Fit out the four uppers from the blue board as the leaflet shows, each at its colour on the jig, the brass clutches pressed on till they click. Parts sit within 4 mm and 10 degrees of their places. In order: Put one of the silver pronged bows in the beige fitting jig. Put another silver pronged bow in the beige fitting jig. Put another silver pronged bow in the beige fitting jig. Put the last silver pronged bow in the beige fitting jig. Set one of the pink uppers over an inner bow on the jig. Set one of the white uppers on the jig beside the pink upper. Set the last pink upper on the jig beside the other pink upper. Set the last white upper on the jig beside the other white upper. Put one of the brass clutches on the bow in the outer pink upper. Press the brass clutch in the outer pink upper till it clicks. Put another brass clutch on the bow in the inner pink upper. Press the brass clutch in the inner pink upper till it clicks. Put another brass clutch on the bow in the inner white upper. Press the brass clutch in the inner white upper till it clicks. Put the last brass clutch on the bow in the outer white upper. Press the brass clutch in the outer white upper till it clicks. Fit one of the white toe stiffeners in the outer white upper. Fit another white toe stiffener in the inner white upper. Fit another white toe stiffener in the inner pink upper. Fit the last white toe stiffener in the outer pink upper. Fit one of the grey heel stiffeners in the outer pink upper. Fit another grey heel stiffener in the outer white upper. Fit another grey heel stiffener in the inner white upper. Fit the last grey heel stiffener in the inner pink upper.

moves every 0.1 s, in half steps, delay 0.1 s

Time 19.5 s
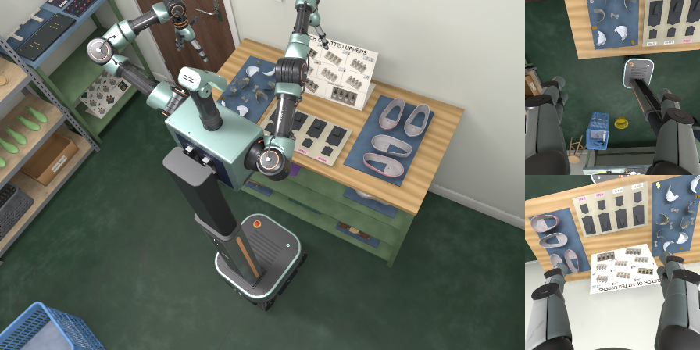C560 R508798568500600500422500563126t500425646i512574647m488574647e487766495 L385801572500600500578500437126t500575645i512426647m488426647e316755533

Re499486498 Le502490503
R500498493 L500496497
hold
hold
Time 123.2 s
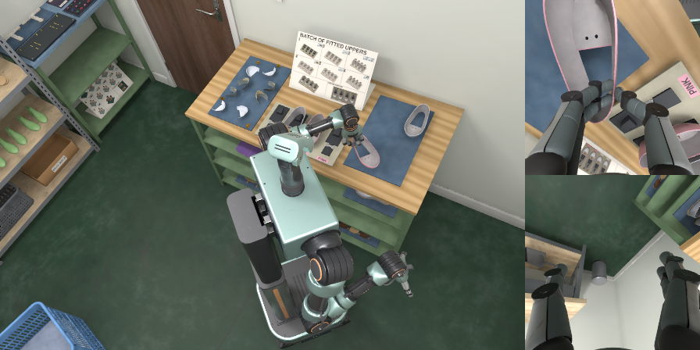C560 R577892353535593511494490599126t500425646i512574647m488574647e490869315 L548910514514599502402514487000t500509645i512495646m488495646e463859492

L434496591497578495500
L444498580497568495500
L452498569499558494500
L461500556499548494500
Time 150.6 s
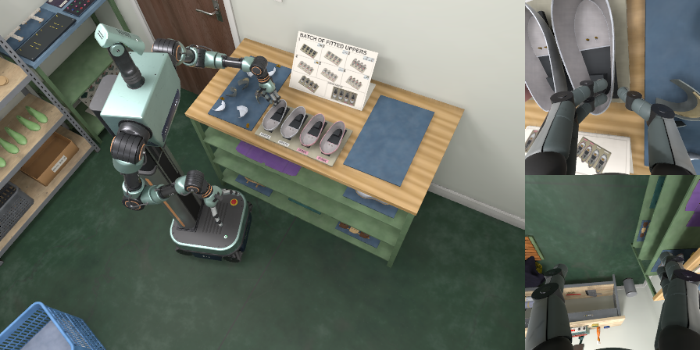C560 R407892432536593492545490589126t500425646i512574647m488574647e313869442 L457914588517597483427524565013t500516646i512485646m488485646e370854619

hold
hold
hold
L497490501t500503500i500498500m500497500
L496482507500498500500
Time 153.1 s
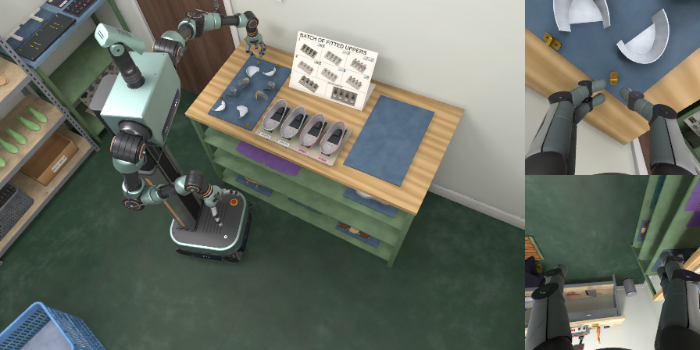C560 R407892432536593492545490589126t500425646i512574647m488574647e313869442 L436916678500600500401500485019t500519646i512483647m488482647e375823640

hold
hold
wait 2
L499504497
L499514494500498500500
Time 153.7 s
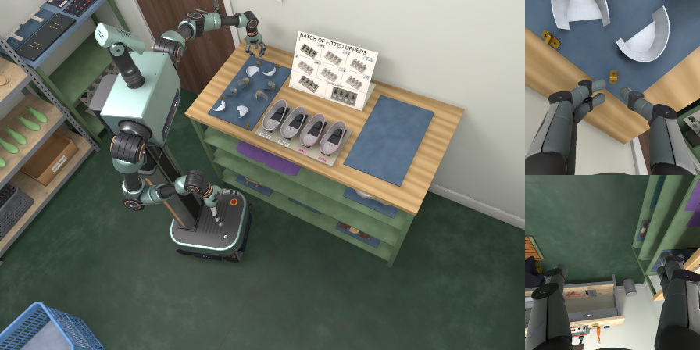C560 R407892432536593492545490589126t500425646i512574647m488574647e313869442 L436916678500600500401500485019t500519646i512483647m488482647e375823640

L499530494
L498540496
L498538496
L498532496
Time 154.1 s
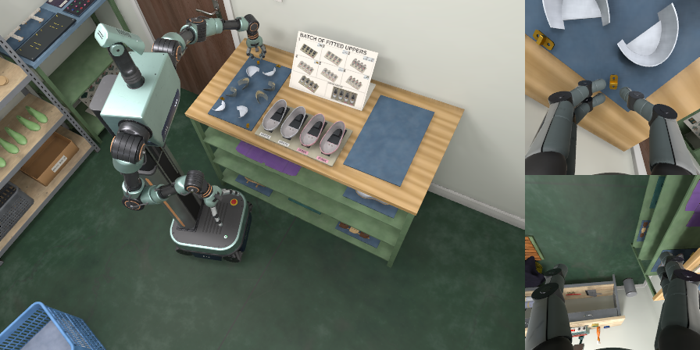C560 R407892432536593492545490589126t500425646i512574647m488574647e313869442 L436922678500600500401500484019t500519646i512483647m488482647e377829637

L498522499
L498514499500500500500
L499506497
hold
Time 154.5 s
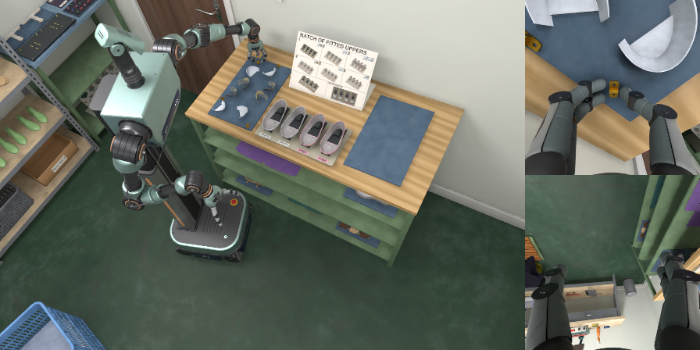C560 R407892432536593492545490589126t500425646i512574647m488574647e313869442 L436927677500600500401500484019t500519646i512483647m488482647e380834633

L497498498
Lt500496500i500504500m500504500
Lt500495500i500505500m500505500
hold
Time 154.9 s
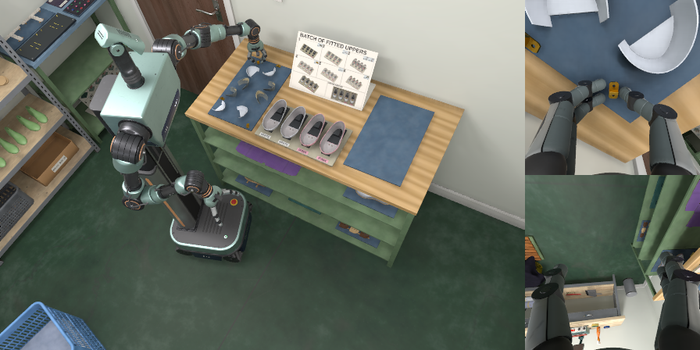C560 R407892432536593492545490589126t500425646i512574647m488574647e313869442 L436928677500600500401500485018t500518645i512483646m488483646e380834633

Lt500495500i500505500m500505500
Lt500495500i500505500m500505500
Lt500495500i500505500m500505500
Lt500500499i500505500m500505500
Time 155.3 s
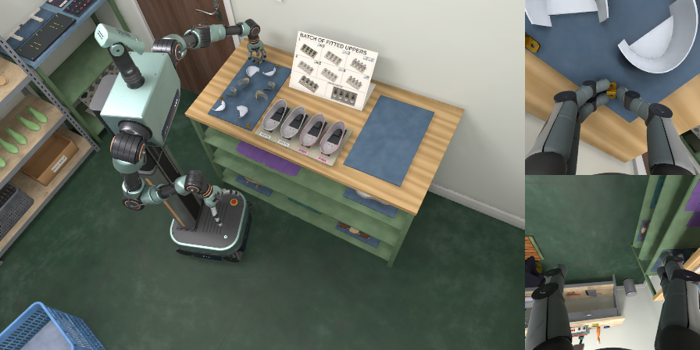C560 R407892432536593492545490589126t500425646i512574647m488574647e313869442 L436928677500600500401500484007t500513646i512489647m488488647e380834633

Lt500501500i500506500m500506500
Lt500498499i500503499m500504499
Lt500494498i500503498m500503498
Lt500491497i500504497m500504497
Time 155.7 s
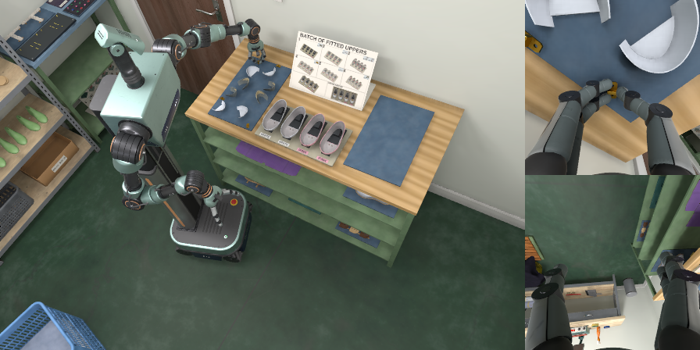C560 R407892432536593492545490589126t500425646i512574647m488574647e313869442 L437927677500600500401500485005t500514646i512492648m488491648e380834633

hold
Lt500494498i500506498
Li500506498m500505498
hold
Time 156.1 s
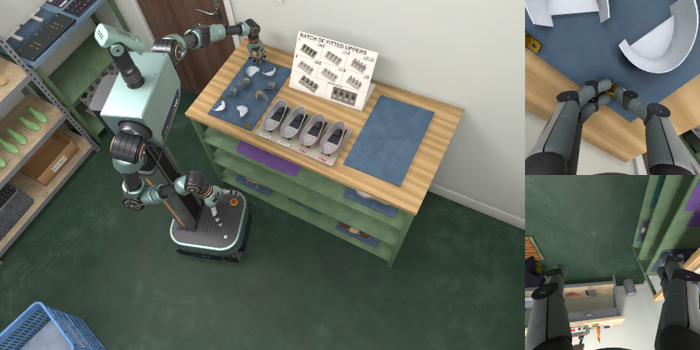C560 R407892432536593492545490589126t500425646i512574647m488574647e313869442 L436927677500600500401500484002t500510645i512491647m488490647e380834633

hold
L497488501
L498472499
L503446492500504500500
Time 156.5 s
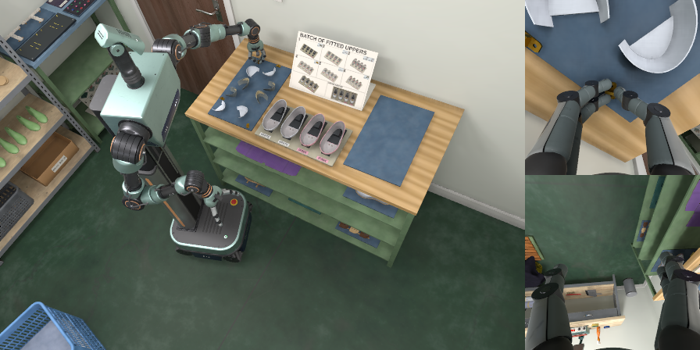C560 R407892432536593492545490589126t500425646i512574647m488574647e313869442 L436927677500600500401500484002t500510645i512491647m488490647e380834633

L507426478498512499500
L519422453498524499500
L533432424497538501500
L546456401494550501500
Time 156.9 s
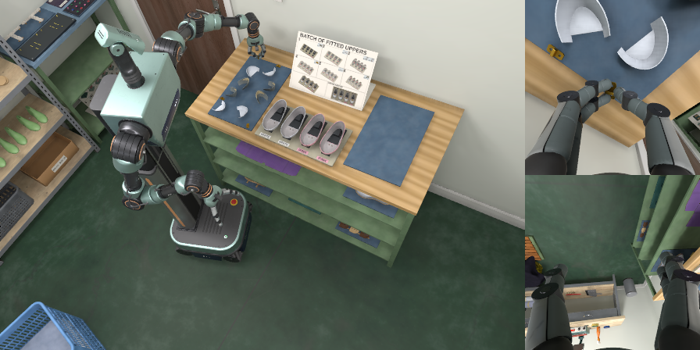C560 R407892432536593492545490589126t500425646i512574647m488574647e313869442 L439914673500600500400500493002t500510645i512491647m488490647e374821641

L555476388493558500500
L556490386493560500500
L558494383493560500500
L558494380494562498500
